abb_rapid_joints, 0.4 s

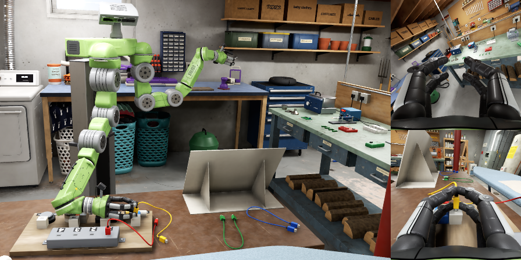R joints 82 2 49 13 124 -123 11, 377 -524 87, 94 34 -7, 35 -93 8, 0, tips 19 -3 146, 18 6 146, -18 10 146, -18 -11 146. L joints 40 4 79 68 138 81 -133, 495 642 585, 54 83 -10, 71 -52 -48, 29, tips 18 23 147, 18 -23 146, -18 -23 146, -18 23 146. Torso joints 767. Base. Camera 916 -1625 726, -26 93 -26, 96 28 4
T_ROB_R: MoveAbsJ [81.7,2.2,48.8,13.5,123.8,-122.7,11.3], vmax, fine, tool0;
T_ROB_R: g_MoveTo 0.0;
T_ROB_R: Set_thumb [18.8,-2.6,146.5];
T_ROB_R: Set_index [18.4,6.3,145.6];
T_ROB_R: Set_middle [-18.4,10.4,145.7];
T_ROB_R: Set_ring [-18.4,-10.6,145.5];
T_ROB_L: MoveAbsJ [39.7,4.4,79.0,67.9,138.3,81.0,-132.9], vmax, fine, tool0;
T_ROB_L: g_MoveTo 29.4;
T_ROB_L: Set_thumb [18.4,22.8,146.7];
T_ROB_L: Set_index [18.4,-22.6,146.3];
T_ROB_L: Set_middle [-18.4,-22.6,146.3];
T_ROB_L: Set_ring [-18.4,22.6,146.2];
Set_torso [766.8];
Set_base [0.0,0.0,0.0];

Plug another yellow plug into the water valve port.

T_ROB_R: MoveAbsJ [81.6,1.2,49.8,13.9,123.3,-122.5,11.7], vmax, fine, tool0;
T_ROB_R: g_MoveTo 0.4;
T_ROB_R: Set_thumb [18.2,28.6,123.9];
T_ROB_R: Set_index [18.4,-34.8,114.7];
T_ROB_R: Set_middle [-18.4,-30.3,116.8];
T_ROB_R: Set_ring [-18.4,29.5,116.7];
T_ROB_L: MoveAbsJ [39.9,4.7,78.9,67.7,138.5,80.9,-133.0], vmax, fine, tool0;
